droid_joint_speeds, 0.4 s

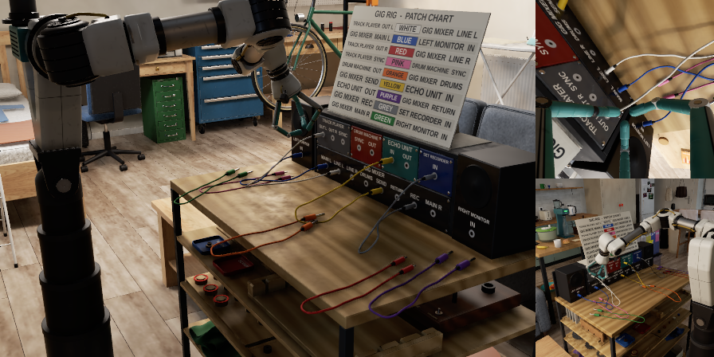R joints 100 14 -114 93 71 -64 -29, 708 40 128, 44 0 -90, -39 90 -19, 17, tips 0 -15 167, 13 8 167, -13 7 167. Torso joints 410. Base. Camera -212 -1421 569, 45 84 -31, 88 -48 -2

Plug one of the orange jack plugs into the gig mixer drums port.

[0.12, 0.43, -0.11, 0.72, -0.18, 0.01, 0.19, 0.91, 0.000, 0.000, 0.000, -0.004, -0.003, -0.001, 0.000, 0.000, 0.000, 0.000, 0.000, 0.000, 0.000]
